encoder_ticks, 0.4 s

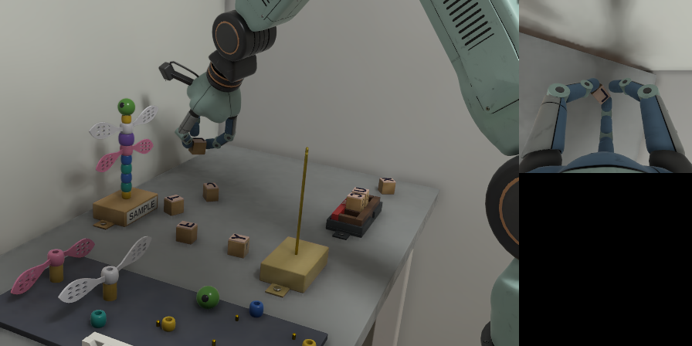R joints 20 20 102 -9 13 88, 565 -235 80, 50 -28 -82, -20 -96 20, 21, tips 0 -19 146, 12 7 143, -18 13 146. Torso joints 148. Base. Camera -33 668 407, 43 -84 -34, -87 -48 7
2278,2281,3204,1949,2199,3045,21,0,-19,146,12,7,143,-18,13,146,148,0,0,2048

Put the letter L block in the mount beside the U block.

2321,2209,3313,2179,2138,2869,6,0,-14,144,12,7,143,-13,5,143,148,0,0,2048
